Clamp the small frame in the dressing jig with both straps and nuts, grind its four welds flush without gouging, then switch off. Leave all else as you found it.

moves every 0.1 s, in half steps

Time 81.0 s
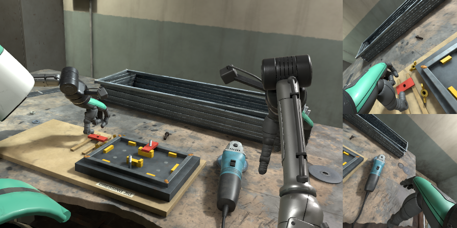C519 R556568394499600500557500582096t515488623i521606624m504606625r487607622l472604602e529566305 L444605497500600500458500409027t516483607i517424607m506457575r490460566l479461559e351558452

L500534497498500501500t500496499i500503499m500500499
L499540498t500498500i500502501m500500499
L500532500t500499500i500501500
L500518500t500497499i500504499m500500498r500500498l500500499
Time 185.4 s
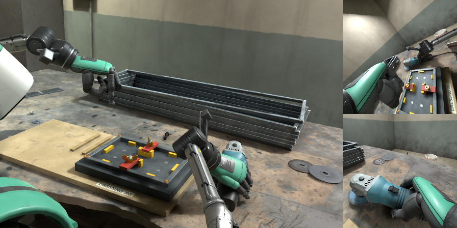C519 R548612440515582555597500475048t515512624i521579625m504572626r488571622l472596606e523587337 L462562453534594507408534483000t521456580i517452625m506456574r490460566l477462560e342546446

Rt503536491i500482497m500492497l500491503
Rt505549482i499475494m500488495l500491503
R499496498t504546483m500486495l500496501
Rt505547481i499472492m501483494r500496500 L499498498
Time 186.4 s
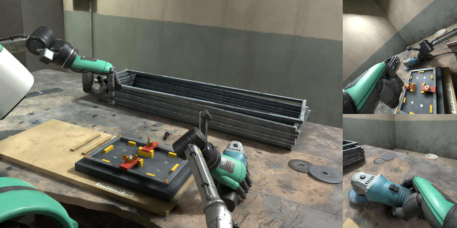C519 R548613441514582555597500475040t516518624i521576625m504571625r487568622l472588609e523587337 L462562453534594507408534483000t521456580i517452625m506456574r490460566l477462560e342546446

R500458497
R500438497
R497426497e504468507
R495420497i500472493m501486495r501495499l500497501
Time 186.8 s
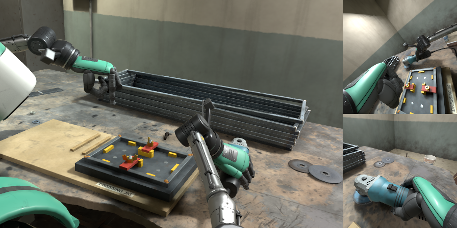C519 R549604441514583554597500475041t517518624i520577625m504570625r487566621l472588609e523584338 L463562453534594507408534483000t521456580i517452625m506456574r490460566l477462560e342546446

R488410492
R484418490i501472492r501497499
R479426491505498496500r500499500
R477442491503492497500
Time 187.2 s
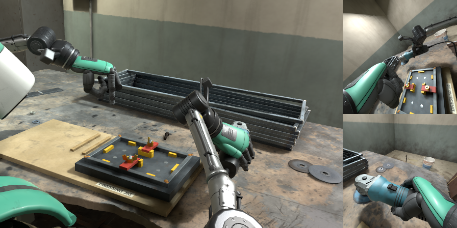C519 R546590440514583553597500475041t517518624i520577626m503570625r487566621l473587610e524578340 L463562453534594507408534483000t521456580i517452625m506456574r490460566l477462560e342546446

R475452490503484497500r500497499
R474460488503474497500
R470464489502466499500r500498499e513492466
R466466487502464499500e513492463
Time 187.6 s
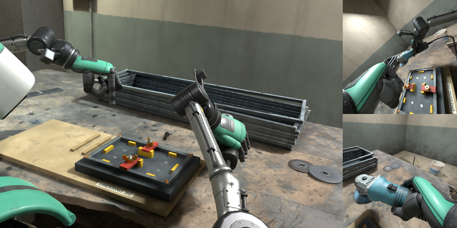C519 R541585439503585553600500495041t517518624i520577626m503570625r487566621l473587610e525577337 L463562453534594507408534483000t521456580i517452625m506456574r490460566l477462560e342546446

R464468486502464499500e511496464 L500496497499500498500
R461472486502464499500e510498465 L517484499494504492500
R459474485502462499500e508500467 L540472498488506486500
R456476485500462500500r501497499e507500468 L561462498486510480500
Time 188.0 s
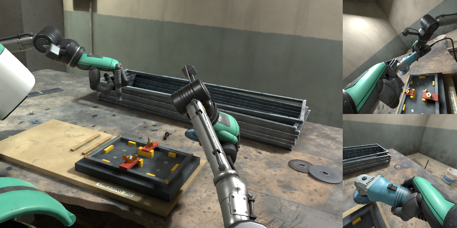C519 R532582437490586550598499521041t517518624i520577626m504570625r487566621l473587610e527576331 L469558453539592500409539483000t521456580i517452625m506456574r490460566l477462560e345546447

R456476485501464502500e505498472 L575456499482512476500
R457478487501464502500e505498475 L582454498479512473500
R460478487503466500500e505500478 L583460495478512474500
R467478489503472500500e503500482 L583470487481512474500
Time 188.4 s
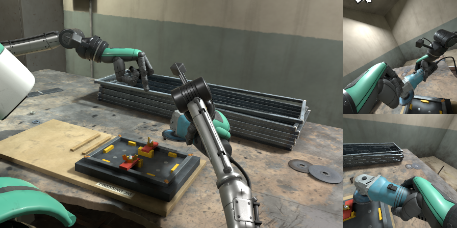C519 R523580435478587544590500544041t517518624i520577626m504570625r488566621l473587610e528576327 L487550452554583483416552485000t521456580i517452625m506456574r490460566l477462560e358547451

R475480490503478500500e501500486 L584482478485510479500
R485482492e502500490 L585498467491504487500
R495484494504496502500e502500493 L587516457e576492493
R499486496e500500494 L585526451500500497500e573486487
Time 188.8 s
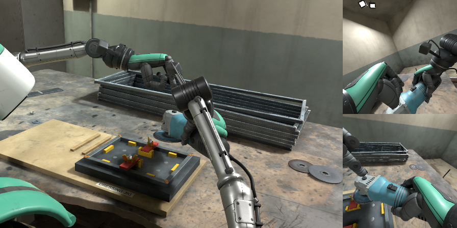C519 R521579434475588542586500551041t517518624i520577626m504570625r488566621l473587610e528576326 L506551446559577476419557485000t521456580i517452625m506456574r490460566l477462560e374549451

Re500500494 L576528451e568484484
R496486495505500503500 L557526459
L539518472
R499484496507500502500 L520506486
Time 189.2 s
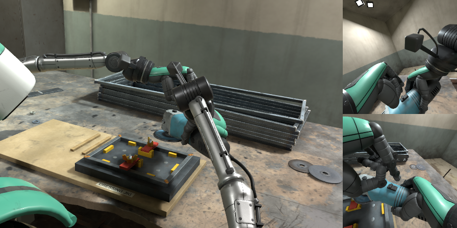C519 R521579434475587542586500551041t517518624i520577626m504570625r488566621l473587610e528576326 L518556439559577476420557485000t521456580i517452625m506456574r490460566l477462560e386547449

R499484496507500502500
hold
R497486497505500503500 L496496495
hold
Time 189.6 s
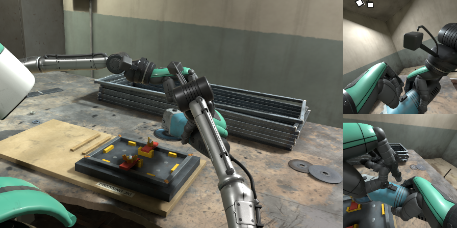C519 R521579434474587543586500551041t517518624i520577626m504570625r488566621l473587610e528576326 L518557439560577476420558485000t521456580i517452625m506456574r490460566l477462560e387547448

hold
R498486494
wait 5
R498484494 L493494495
R496484493
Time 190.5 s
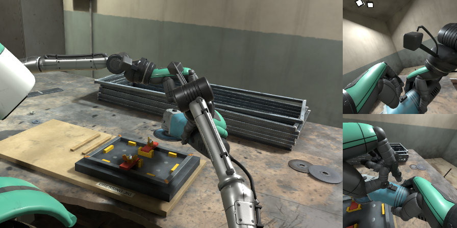C519 R521579434474587543586501551041t517518624i520577626m504570625r488566621l473587610e528576326 L518557439560577476420558485000t521456580i517452625m506456574r490460566l477462560e386547448

hold
hold
hold
L492510499497504500500
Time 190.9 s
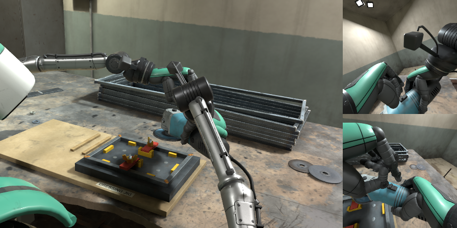C519 R521579434474587543586500551041t517518624i520577626m504570625r488566621l473587610e528576326 L518556439560577476420558485000t521456580i517452625m506456574r490460566l477462560e386546448

L487524503494506500500
R497486497 L488530505493506501500
L491524502494504500500
L494520500
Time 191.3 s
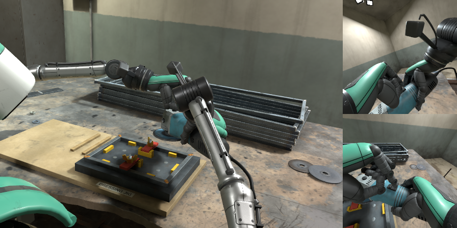C519 R521579434474587543586501551041t517518624i520577626m504570625r488566621l473587610e528576326 L516562440558576471419557485000t521456580i517452625m506456574r490460566l477462560e385553450

L495514497
L493508501
L492504506i500501500
L492502509
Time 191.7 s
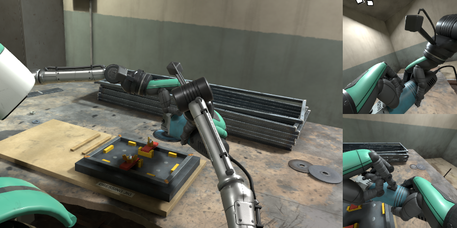C519 R521580434474587543586501551041t517518624i520577626m504570626r488566621l473587610e528576326 L516564440559575470419557485000t521456580i517451625m506456574r490460566l477462560e385555451

L491502511
L491500511i500503499
L491496511
L491480511i501504499
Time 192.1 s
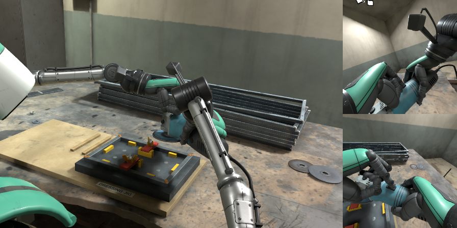C519 R521580434474587542586501551041t518518624i520577626m504570626r488566621l473586610e528576326 L515565442559575470419557485000t521456580i517451625m506456574r490460566l477462560e384557451

L488462505i501503499e496484498
L478448505e489478499
L461444512e473480502
L436448526500502500500i499499500e451494507
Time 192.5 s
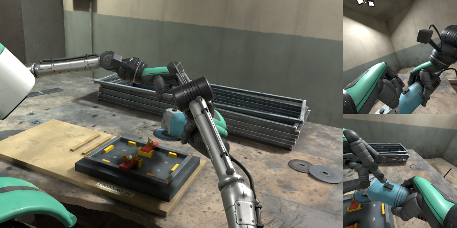C519 R521579434474587543586500551041t518518624i520577626m504570626r488566621l473586610e528576326 L511557445558576471419557485000t521456580i518454624m506456574r490460566l477462560e381554451

L413450537e431498509
L399460542
L396466539503500500500
L401490526511494509500
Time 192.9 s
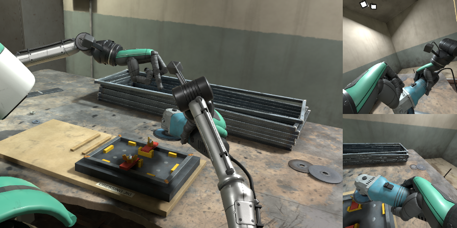C519 R521579434474587543586500551041t518518624i520577626m504570626r488566621l473586610e528576326 L492549453558576471419557486000t521456580i518455624m506456574r490460566l477462560e366554453

L409514517518490518500
L413532509524486525500e423474484
R502484493 L413542506525484526500e426480481
R521478490497496505500 L415542505525484526500e435488479
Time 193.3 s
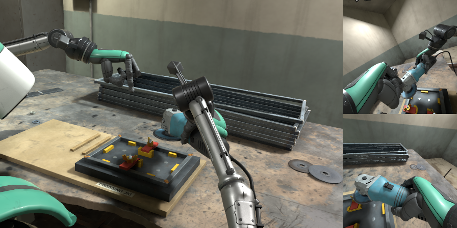C519 R521579434474587543586500551041t518518624i520577626m504570626r488566621l473586610e528576326 L473555457548587488413547485000t521456580i518455624m506456574r490460566l477462560e349551450

R542472485491492511500 L419544503524486525500e442498481
R567464480485488516500 L434534503521488522500
R577460474479486518500 L450526500516492515500
R579462475479486518500 L470512499508496509500
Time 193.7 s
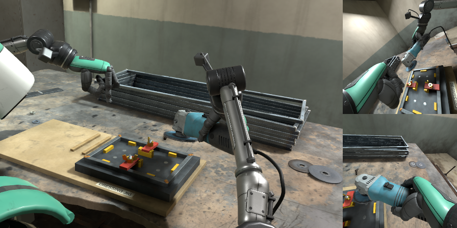C519 R533576430464589528582516556041t518518624i520577626m504570626r488566621l473586610e528572329 L459563459535593505408536483000t521456580i518455624m506456574r490460566l477462560e339551447

R568472478480486517500
R545492485489490512500
R522510489497496505500
R505510493
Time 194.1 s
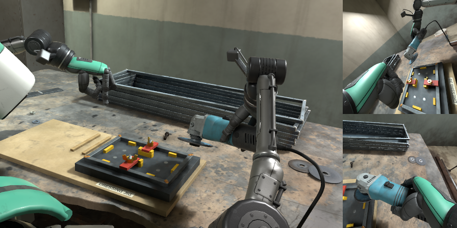C519 R543576427455588515576529558040t519519624i520578626m504571626r488566621l473586610e527568333 L458564459534594506408534483000t521456580i518455624m506456574r490460566l477462560e338551446

R499496496504500502500
hold
hold
hold
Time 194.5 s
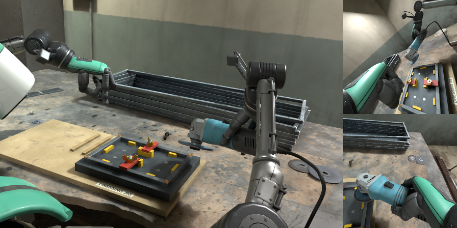C519 R543578426455588515576529558040t519519624i520578626m504571626r488566621l473586610e527569333 L458564459534594506408534483000t521456580i518455624m506456574r490460566l477462560e338551446

L497498497
hold
hold
hold
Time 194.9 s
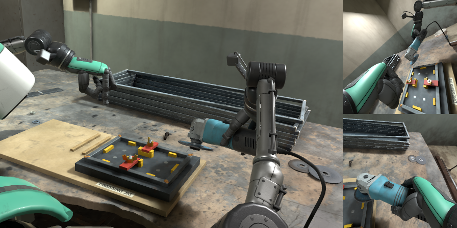C519 R543578426455588515576529558040t519519624i520578626m504571626r488566621l473586610e527569333 L458564459534594506408534483000t521456580i518455624m506456574r490460566l477462560e339551446

R499484496
hold
hold
hold
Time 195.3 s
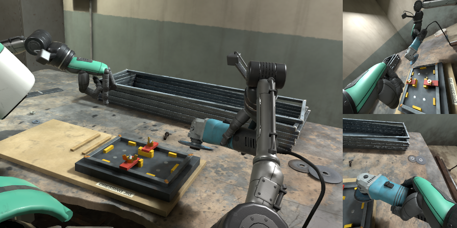C519 R543578426455588515576529558040t519519624i520578626m504571626r488566621l473586610e527569333 L458564459534594506408534483000t521456580i518455624m506456574r490460566l477462560e339551446

hold
hold
hold
hold
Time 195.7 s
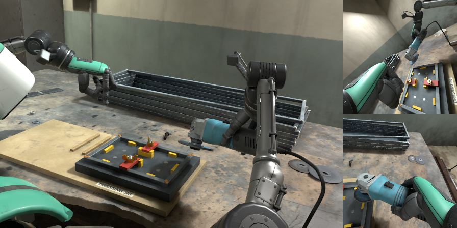C519 R543578426455588515576529558040t519519624i520578626m504571626r488566621l473586610e527569333 L458564459534594506408534483000t521456580i518455624m506456574r490460566l477462560e339551446

hold
hold
hold
hold
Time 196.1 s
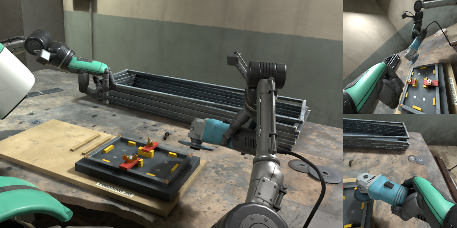C519 R543578426455588515576529558040t519519624i520578626m504571626r488566621l473586610e527569333 L458564459534594506408534483000t521456580i518455624m506456574r490460566l477462560e339551446

hold
hold
hold
hold
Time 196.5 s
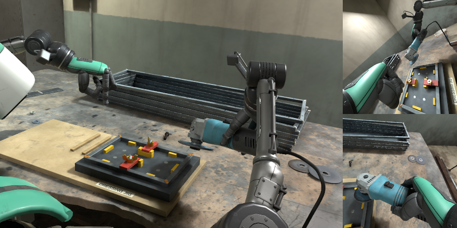C519 R543578426455588515576529558040t519519624i520578626m504571626r488566621l473586610e527569333 L458564459534594506408534483000t521456580i518455624m506456574r490460566l477462560e339551446

hold
hold
hold
hold
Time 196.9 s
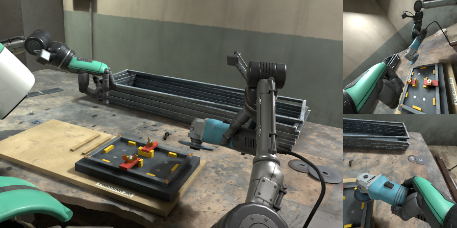C519 R543578426455588515576529558040t519519624i520578626m504571626r488566621l473586610e527569333 L458564459534594506408534483000t521456580i518455624m506456574r490460566l477462560e339551446

hold
hold
hold
hold
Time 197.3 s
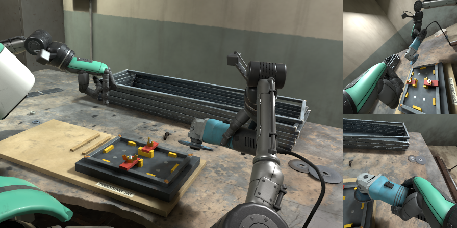C519 R543578426455588515576529558040t519519624i520578626m504571626r488566621l473586610e527569333 L458564459534594506408534483000t521456580i518455624m506456574r490460566l477462560e339551446

hold
hold
hold
hold
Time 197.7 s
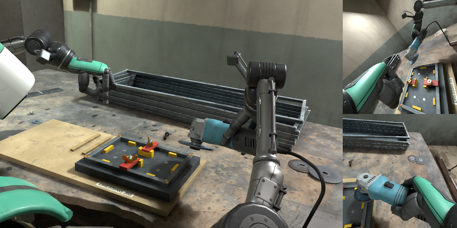C519 R543578426455588515576529558040t519519624i520578626m504571626r488566621l473586610e527569333 L458564459534594506408534483000t521456580i518455624m506456574r490460566l477462560e339551446

hold
hold
hold
hold
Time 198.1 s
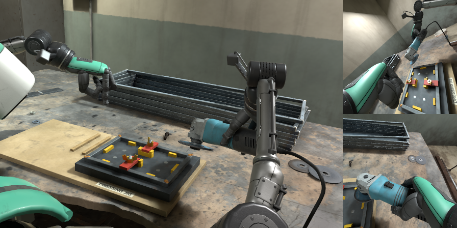C519 R543578426455588515576529558040t519519624i520578626m504571626r488566621l473586610e527569333 L458564459534594506408534483000t521456580i518455624m506456574r490460566l477462560e339551446

hold
hold
hold
hold
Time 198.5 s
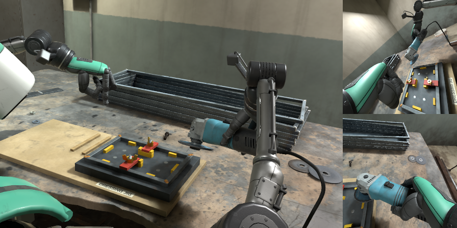C519 R543578426455588515576529558040t519519624i520578626m504571626r488566621l473586610e527569333 L458564459534594506408534483000t521456580i518455624m506456574r490460566l477462560e339551446

hold
hold
hold
hold
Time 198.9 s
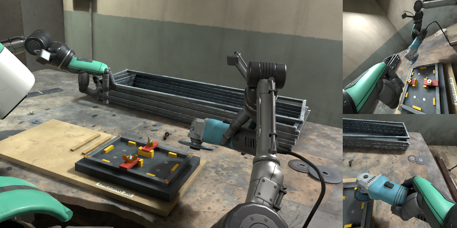C519 R543578426455588515576529558040t519519624i520578626m504571626r488566621l473586610e527569333 L458564459534594506408534483000t521456580i518455624m506456574r490460566l477462560e339551446

hold
hold
hold
hold
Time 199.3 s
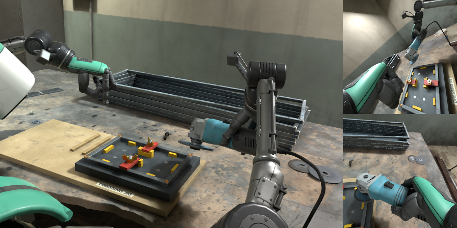C519 R543578426455588515576529558040t519519624i520578626m504571626r488566621l473586610e527569333 L458564459534594506408534483000t521456580i518455624m506456574r490460566l477462560e339551446

hold
hold
hold
hold
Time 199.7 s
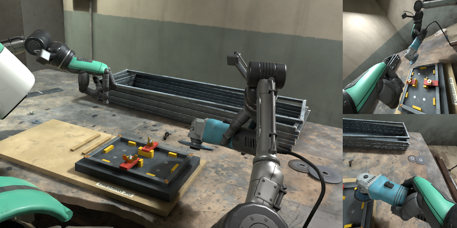C519 R543578426455588515576529558040t519519624i520578626m504571626r488566621l473586610e527569333 L458564459534594506408534483000t521456580i518455624m506456574r490460566l477462560e339551446

hold
hold
hold
hold
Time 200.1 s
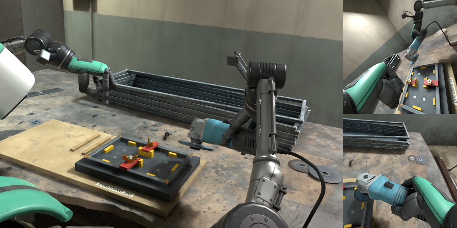C519 R543578426455588515576529558040t519519624i520578626m504571626r488566621l473586610e527569333 L458564459534594506408534483000t521456580i518455624m506456574r490460566l477462560e339551446

hold
hold
hold
hold
